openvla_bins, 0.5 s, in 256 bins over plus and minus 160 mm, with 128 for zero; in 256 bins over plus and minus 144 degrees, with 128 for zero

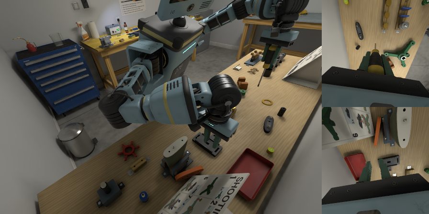R 173 119 500, 9 75 65, -66 -44 60, 24. L 483 -211 650, 9 76 64, -52 -51 68, 29. Base. Camera 619, -9 -76 -65

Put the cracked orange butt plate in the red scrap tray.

128 140 139 125 106 115 79 128 128 128 128 128 128 1 128 128 128
